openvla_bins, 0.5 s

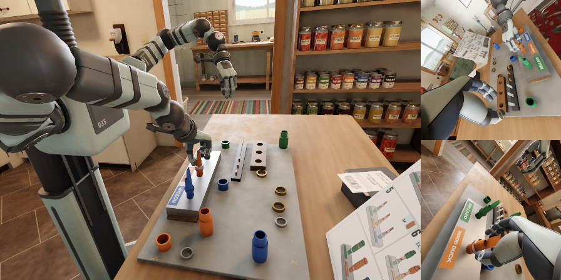R -35 55 697, 6 88 47, 62 -40 68, 35, tips 12 15 105, 20 63 106, 5 63 105, -9 34 55. L 60 -173 870, 8 89 45, -36 -39 84, 27, tips 12 -19 105, 20 -59 105, 5 -59 105, -8 -34 56. Base. Camera 460, -8 -89 -45

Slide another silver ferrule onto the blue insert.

120 104 65 126 115 122 112 128 128 128 128 128 128 128 128 128 128 128 128 128 128 128 128 128 128 86 128 128 128 128 128 128 128 128 128 128 128 128 128 128 128
